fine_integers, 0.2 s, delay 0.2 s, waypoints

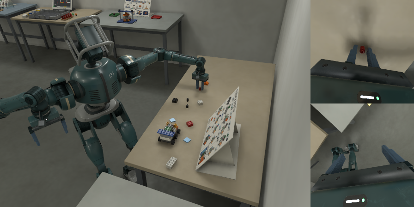R 369 -361 306, 0 0 -100, 0 -100 0, 110. L 181 705 20, 1 1 -100, -94 -35 -1, 29. Base. Camera 1295 -411 996, -69 44 -58, 58 81 -7
36950,-36099,30561,-31412,4,-2,11000,18103,70527,1999,-25668,17892,41,2893,0,0,0

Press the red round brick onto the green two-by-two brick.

36949,-36108,30495,-31412,4,-3,11000,18089,70532,1981,-25767,17889,-19,40,-11,-6,6
